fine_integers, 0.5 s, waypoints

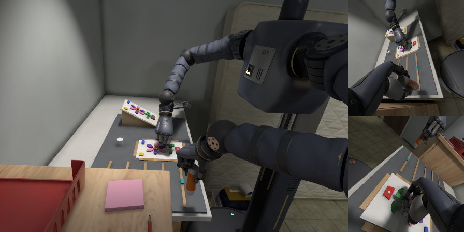R 378 -146 32, 0 -1 -100, 11 99 -1, 2, tips 18 34 106, 18 57 108, 7 44 69, -10 41 61, -22 40 55. L 345 175 133, 0 0 -100, -29 96 0, 22, tips 16 -31 124, 24 -68 126, 6 -67 125, -10 -43 56, -22 -42 51. Base. Camera 509 637 531, -17 -90 -40, -98 15 9
37849,-14643,3161,-1663,-31368,120,162,1751,3375,10617,1850,5679,10765,652,4396,6917,-1037,4129,6134,-2181,4047,5526,34502,17479,13268,-4585,31068,-53,2174,1621,-3077,12380,2364,-6754,12563,617,-6748,12494,-1005,-4323,5565,-2183,-4161,5098,0,0,0

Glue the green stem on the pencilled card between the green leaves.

37784,-14520,1109,-2042,-31312,784,0,1751,3461,10504,1870,5464,10651,641,4391,6976,-1054,4155,6137,-2150,4043,5511,34485,17504,13278,-4585,31071,-53,667,1785,-5611,11436,2113,-5339,12157,616,-5535,12059,-1018,-4349,5543,-2143,-4160,5100,5,-1,1
